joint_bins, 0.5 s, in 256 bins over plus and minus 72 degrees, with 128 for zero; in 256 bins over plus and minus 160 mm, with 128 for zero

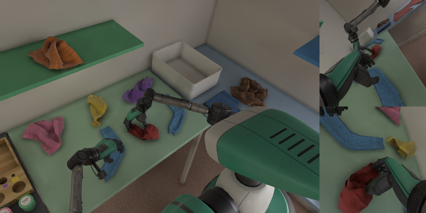R joints 76 15 -66 58 65 -72 -7, 619 -49 29, -22 -20 -96, 68 68 -29, 69, tips 15 7 124, 21 91 125, 4 91 125, -13 87 122, -27 88 109. L joints 61 56 -59 91 -58 57 111, 520 149 79, 6 -35 -94, -16 92 -35, 40, tips 15 -20 124, 21 -75 125, 4 -74 125, -13 -75 122, -28 -77 109. Torso joints 214. Base. Camera 12 437 1015, 48 -50 -72, -65 -76 9

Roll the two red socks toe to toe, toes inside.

129 128 128 128 128 124 128 227 128 123 128 129 133 128 128 133 128 128 133 128 128 134 126 128 128 128 128 128 128 128 106 128 128 128 128 128 128 128 128 128 128 128 128 128 128 128 128 128 128 128
